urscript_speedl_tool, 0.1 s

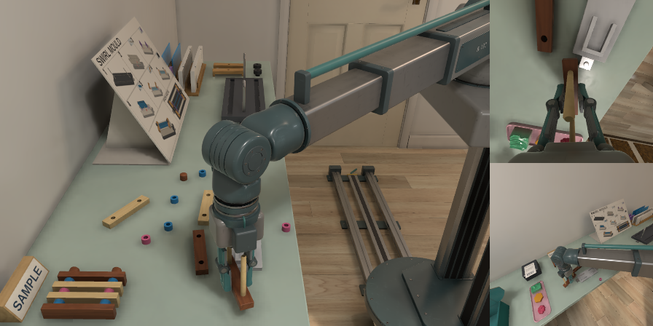R -9 512 518, 0 100 0, 95 0 32, 21. Camera 554, 0 50 86, 100 -1 0

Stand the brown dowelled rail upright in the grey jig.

speedl(in_tool([0.230, 0.077, -0.012, 0.01, -0.01, 0.55]), a=5)
rq_move(255)
